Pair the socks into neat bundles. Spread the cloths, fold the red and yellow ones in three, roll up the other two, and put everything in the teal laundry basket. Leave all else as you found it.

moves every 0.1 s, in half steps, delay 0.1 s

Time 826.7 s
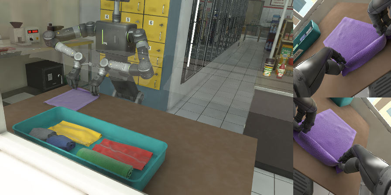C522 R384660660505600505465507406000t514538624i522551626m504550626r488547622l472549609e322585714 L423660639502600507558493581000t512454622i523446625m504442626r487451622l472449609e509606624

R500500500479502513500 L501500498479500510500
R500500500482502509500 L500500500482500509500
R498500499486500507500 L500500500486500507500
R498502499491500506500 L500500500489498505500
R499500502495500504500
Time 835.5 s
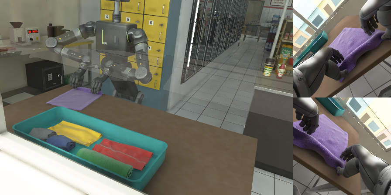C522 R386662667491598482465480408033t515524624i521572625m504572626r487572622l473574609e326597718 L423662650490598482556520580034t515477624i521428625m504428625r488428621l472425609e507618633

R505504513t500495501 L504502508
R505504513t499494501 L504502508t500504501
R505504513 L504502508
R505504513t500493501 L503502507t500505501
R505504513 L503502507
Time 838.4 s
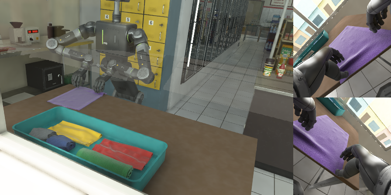C522 R388660673491598483465481408045t515514625i521574625m504574626r487574622l473576609e326599721 L428660653490598482556520580041t515483625i521426625m504426625r488426621l472424609e511618634

R491454470503496499500t500506500 L488456468502506497500t501498500e493466471
R486460452503494499500e488454482 L480462448503506495500t501497500e498458467
R484468441504494498500e489452481 L477470438503506495500e506458470
R482480437506494499500 L479480435504504498500e507462476
R482488437506494499500 L479488438504502498500e506468480
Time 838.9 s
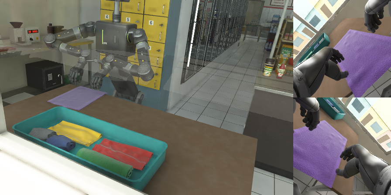C522 R385650664492599485469483406041t515518625i521574625m504574626r487574622l473576609e323589718 L424650643493599485560516578040t515481625i521426625m504426625r488426621l472424609e510610627

R484492438504494498500 L482492442504498498500e503474485
R483494440504494498500 L482496444504496498500e501478488
R481496439 L485496444503496499500e501480488
R481496439503496499500 L485496444503496499500
R480496436504494498500 L485498444504494498500
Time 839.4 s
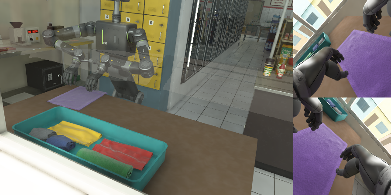C522 R380649648494599489473488404040t515519625i521574625m504574626r487574622l473576609e322582713 L419648628495599489560512579040t515481625i521426625m504426625r488426621l472424609e511603623

R480496436504494498500 L485496444504494498500
R480496436502496497500e508482477 L485498447504496498500
R481498439502496497500e511482473 L484496446503496499500
R481498439504496498500 L484498446503496499500
R482502442503496499500 L484502448503496499500
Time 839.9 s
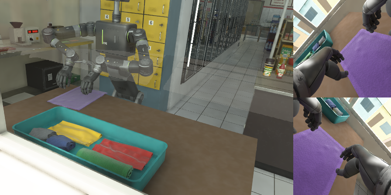C522 R375648631497600493477492403040t515519625i521574625m504574626r487574622l473576609e324578707 L415648613497600492556508582040t515481625i521426625m504426625r488426621l472424609e509599621

R480502441503496499500 L483504447503494499500
R480508443503496499500 L483508450503494499500e478492493
R479514442503496499500 L481514449503496499500
R483518447501496498500 L484518453503496499500
R484518453501496498500e519498472 L484518460503496499500
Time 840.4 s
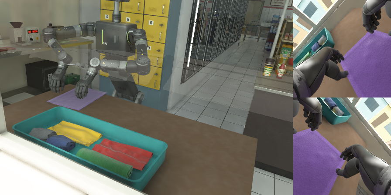C522 R369651615498600496481496402040t515519625i521574625m504574626r487574622l473576609e328577700 L410651599499600495553505585040t515481625i521426625m504426625r488426621l472424609e504598619

R487514465e517496475 L487514469
R491508474500498500500e514502483 L491510477500498500500
R496504485 L496504488
hold
R499498502500500500500
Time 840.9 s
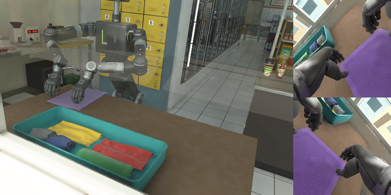C522 R366654606499600498484497401040t515519625i521574625m504574626r487574622l473576609e332577695 L407654591499600497551503586040t515481625i521426625m504426625r488426621l472424609e499598619

L501498503500500500500
R501498503
hold
hold
hold
L501496503
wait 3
R502502501 L502502501
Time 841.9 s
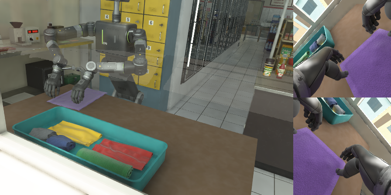C522 R366655606499600498484497401040t515519625i521574625m504574626r487574622l473576609e332577695 L407654591499600497551503586040t515481625i521426625m504426625r488426621l472424609e499598619

R502508501 L501508503
R501514503 L501516503
R501516503 L498518503
R501516503500502500500 L498518503
R502514501 L498514503
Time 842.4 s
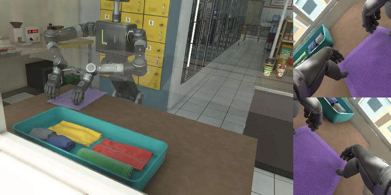C522 R366658607499600498484498401040t515519625i521574625m504574626r487574622l473576609e332579695 L407658591499600497551503586040t515481625i521426625m504426625r488426621l472424609e499600620

R502510501 L501512503
R502506501 L501508503
R501502503
hold
R501498503
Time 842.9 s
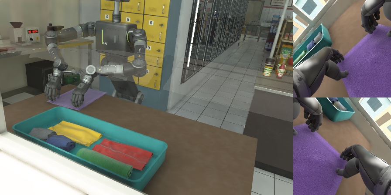C522 R366661607499600498483498402040t515519625i521574625m504574626r487574622l473576609e333581694 L407661592499600497551503586040t515481625i521426625m504426625r488426621l472424609e499601620

hold
L500498500
R502502501 L500502500
R502508501 L499506502
R501510503 L501510503
R501510503 L502510501500502500500
R501510503 L502510501
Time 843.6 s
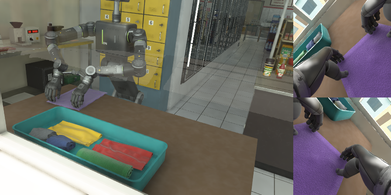C522 R367662607499600498483498402040t515519625i521574625m504574626r487574622l473576609e334582694 L407662592499600497551503586040t515481625i521426625m504426625r488426621l472424609e498602621

R501496503 L502498501500500500500
R499496502t500501500 Lt500500499
hold
hold
hold
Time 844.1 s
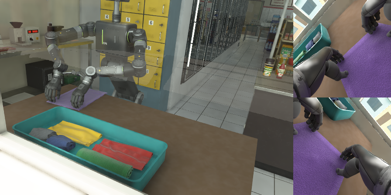C522 R366663607499600498483498402040t515519625i521574625m504574626r487574622l473576609e334583694 L406662591499600498551503586040t515481624i521426625m504426625r488426621l472424609e498602621

hold
Lm501500500
Rt501500499
R502500501 L502500501t500500501
R502502501
R502504501
L501502503i500501500
hold
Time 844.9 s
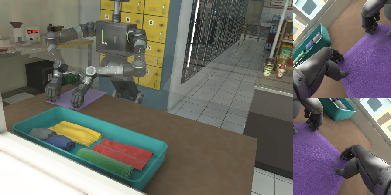C522 R366663607499600498483497402040t515519624i521574625m504574625r487574622l473576609e334583694 L407662592499600497551503586040t515480625i521426625m505426625r488426621l472424609e498602621

Rm501500500 Lm499501500
Rt500500501
Lt501500500
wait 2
R497504498m500501500 L498502496
R493504493 L492502490m500499500
R490504490t501501500 L490502486i500499500
R487504487m499501500 L488502485
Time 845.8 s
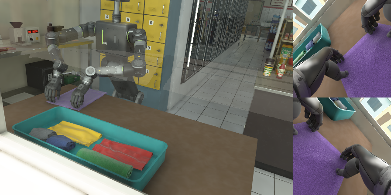C522 R366663606499600498483498401041t515518625i521574625m504574625r487574622l473576609e334583694 L406662591499600497551503586039t515481625i521427625m504427625r488426621l472424609e497602621

R487504487t500502500 L488502485
R489504488 L488502485
R491504489t499503500 L488502485500500500500m501499501
R489504488 L488502485
R488504489 L488502485t500499499
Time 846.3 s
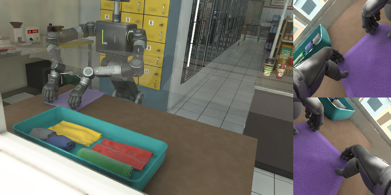C522 R363663602499600498483498401040t516519625i521574625m504574625r487574622l473576609e335583692 L403662587500600498551502586040t515481625i521426625m504426625r488426621l472424609e494602621

R488504489t499502499 L488502485
R489504488t499502499 L488502485t500498499m500499500
R489504488m501500500 L490502486i500499501
R493504493 L494502491t500499500
Rt499501500
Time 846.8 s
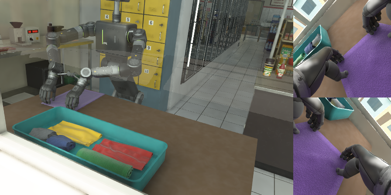C522 R361663599499600498483498401039t515520624i521574625m504574625r487574622l473576609e337583691 L400663583499600498551502586039t515480624i521426625m505427625r488426621l472424609e490601620

Lt500499501
Li500498500
Lm499498501
Rt499500501
Ri501501500m499500501
Lm500499500
Rt499503500i500498500m500498500r500497500l500497500 Lt500497500i500503500m500502500r500502500l500502500
Rt500506500i500495500m500494500r500495500l500495500 Lt500494500i500506500m500506500r500505500l500504500
Rr500495500l500495500 Li500506500l500505500
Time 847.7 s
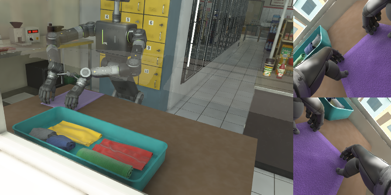C522 R360663598499600498483498402039t515520625i522574625m504574626r487574622l473576609e337583690 L400662582499600498551502586040t515480625i521426626m504425626r488426621l472424609e490601620

R499506504t500506500i500495500m500495500r500495500l500495500 Lt500495500i500507500m500506500r500504500l500505500
Rt500506500i499495500m500494500r500495500l500495500 Lt500495500i500507500m500506500r500504500l500505500
Rt500506500i499495500m500494500r500495500l500495500 Lt500495500i500507500m500506500r500504500l500505500
Rt500507500i500495500m500494500r500495500l500495500 Lt500494500i500508500m500506500r500504500l500505500
Rt500507499i500495500m500494499r500495500l500495500 L502504501t500494500i500508500m500506500r500504500l500506500
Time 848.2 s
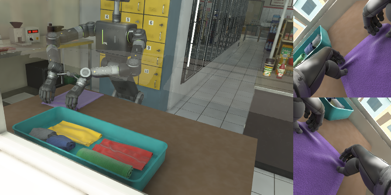C522 R360663599499600498483498401024t515527625i521566625m504565626r487565622l472567609e337583690 L400662582499600498551503586023t515473625i521435626m504435626r488433621l472432609e490601620

Rt501508499i500495500m500494500r500495500l500495500 Lt500494500i500508499m500506500r500504500l500506500
Rt501507499i500494500m500495500r500494500l500495500 Lt500494500i500509499m500506500r500504500l500506500
R498506503i500494500m500495500r500494500l500495500 Lt500494500i500508499m500506500r500504500l501506500
Rt500506500i500494500m500494500r500494500l500495500 Lt500493499i499507499m500506499r500504500l501506500
Rt500506500i500493500m500494500r500494500l500495500 Lt500492499i499507498m500506499r500504500l500506500
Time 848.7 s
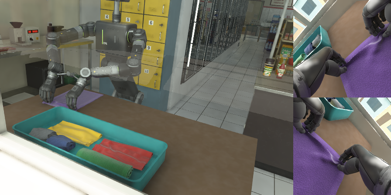C522 R360663598499600497483497401010t515533625i521559626m504558626r487557622l472559609e337583690 L400662582499600498552503586006t515466625i522446626m504444626r488439621l472441609e490601620

Rt500502499i500492499m500494499r500494500l500495500 Lt500496499m500506499r500504500l500506500
Ri500491499m500493499r500494500l500495500 Li500503499m500506500r500505500l500506500
Rt500506498i500494498m500497498l501494500 Lt500495499m500504500r500505500
Rt502520494i499490496m500495497 Lt501482495i499509497m501503498r500508500
Rt503533487i498485493m501493495 Lt503468487i498516493m501506495
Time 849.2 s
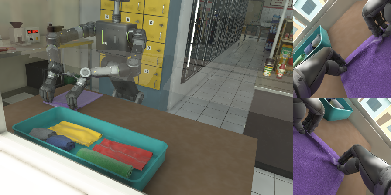C522 R360662598499600497483497401005t515532625i522552626m504552626r487548622l472551609e337583690 L400662582499600498552503586002t515466626i521448626m503450626r488446622l472450610e490601620

Rt506541480i498481490m501490494 Lt505458478i497523489m501510493
Rm501490495 Lt505460479m501511494r500502500
hold
Rt506537481
L502506501
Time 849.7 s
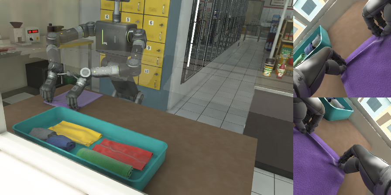C522 R361663598499600497483497401000t514538624i520554626m505552625r487547622l473549609e337583690 L400662582499600498551503586000t516462625i522448626m504449625r488453622l472451610e490601620

R498508503i499477489
L502504501
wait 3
R498498506 L502496501
R497488508500502500500 L502486504500502500500
R499476509499504502500 L501474506497504501500
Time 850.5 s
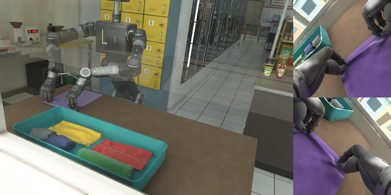C522 R360662599499600497483497402000t514539624i521554626m505552625r487547622l473549609e337583691 L400662582499600498552502586000t516462625i522448626m505449625r488453622l472451610e490601620

R500462510498506503500 L501462506497504501500
R502458508 L501458506497504501500
R500462507497504501500 L501464506497504501500
R501474506 L499474504
R501482503500502500500 L499482502499502502500
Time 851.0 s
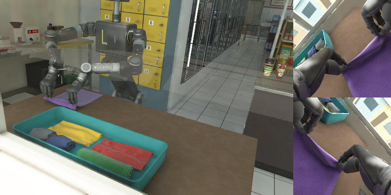C522 R360654600498600495479495402000t514539624i521554626m505552625r487547622l473549609e334579693 L400654583499600495555505584000t516462625i522448626m505449625r488453622l472451610e492598619

L499488502
R501494503 L502494501
hold
hold
hold
hold
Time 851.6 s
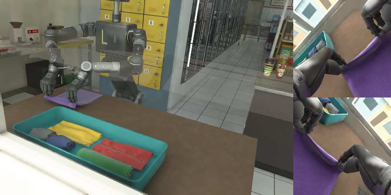C522 R360652600498600496478495402000t514539624i521554626m505552625r487547622l473549609e333578693 L399652583498600495555505583000t516462625i522448626m505449625r488453622l472451610e493598619

hold
R499484502499500502500 L500484500
R499466502496502502500e494480501 L500468500497502501500
R498446499494502501500 L498448499494502501500
R497436501493502503500 L497438498494502501500e503470488
R497430501493502503500 L496428495493502503500
R497428498493504503500 L496428495493504503500
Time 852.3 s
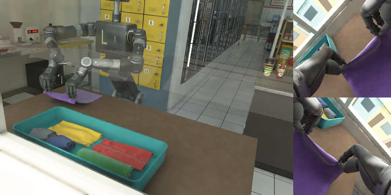C522 R360643600497600492477492403000t514539624i521554626m505552625r487547622l473549609e331573695 L399643583497600492556508582000t516462625i522448626m505449625r488453622l472451610e493594617

R497430498495504504500 L496430495493504503500
R497428498495502504500e494462506 L496428492493502503500
R497428498493502503500e496462502 L494430494495502504500
R495428497493502503500 L493430493495504504500
R496430495493502503500 L494430491494504501500
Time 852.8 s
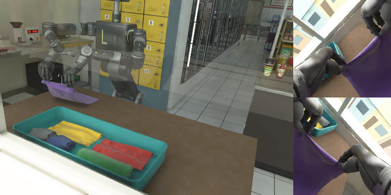C522 R359625598493599487475485404000t514539624i521554626m505552625r487547622l473549609e329564696 L397625580494599487558514580000t516462625i522448626m505449625r488453622l472451610e494586614

R494430494496502502500 L494428491494502501500e496464492
R494430494496502502500 L494428491493502503500e493462493
R494428494495502504500 L494428491
R496430492495502504500 L492430490496502502500
R494430491496502502500 L491432489496502502500
